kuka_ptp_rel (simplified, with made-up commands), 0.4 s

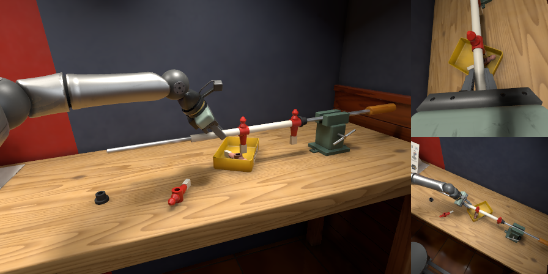R joints -11 77 -86 89 -96 -47 16, 584 -440 130, 24 -60 -76, -96 -1 -29, 22. Torso joints 480. Base. Camera -100 -237 383, 92 -20 -35, -24 -97 -7

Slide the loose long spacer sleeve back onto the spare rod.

PTP_REL {A1 -0.04, A2 -0.05, A3 0.04, A4 0.14, A5 0.07, A6 0.04, A7 -0.20}
GRIP(49.7)
